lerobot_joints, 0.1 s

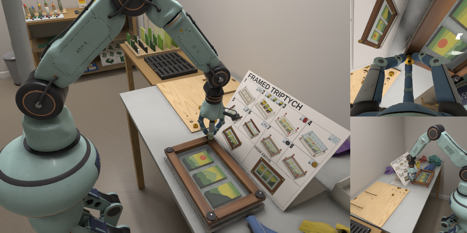R joints 13 34 100 3 39 166, 483 -120 876, 0 0 -100, -100 4 0, 15, tips 0 -14 146, 15 8 146, -14 8 147. Torso joints 275. Base. Camera 63 -712 1478, 34 73 -59, 91 -42 -1
{"j1.pos": 13.4, "j2.pos": 34.2, "j3.pos": 99.5, "j4.pos": 3.0, "j5.pos": 38.7, "j6.pos": 166.5, "grip.pos": 11, "thumb_x.pos": 0.0, "thumb_y.pos": -13.9, "thumb_z.pos": 145.7, "index_x.pos": 14.9, "index_y.pos": 7.9, "index_z.pos": 146.3, "middle_x.pos": -13.9, "middle_y.pos": 7.7, "middle_z.pos": 146.6, "t1.pos": 275.2, "forward.pos": 0.0, "left.pos": 0.0, "turn_left.pos": 0.0}

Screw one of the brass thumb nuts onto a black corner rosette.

{"j1.pos": 13.5, "j2.pos": 34.2, "j3.pos": 99.5, "j4.pos": 2.9, "j5.pos": 38.7, "j6.pos": 167.0, "grip.pos": 0, "thumb_x.pos": 0.0, "thumb_y.pos": -5.4, "thumb_z.pos": 141.3, "index_x.pos": 1.8, "index_y.pos": 1.8, "index_z.pos": 139.4, "middle_x.pos": -2.0, "middle_y.pos": 0.9, "middle_z.pos": 140.4, "t1.pos": 275.2, "forward.pos": 0.1, "left.pos": -0.1, "turn_left.pos": 0.0}
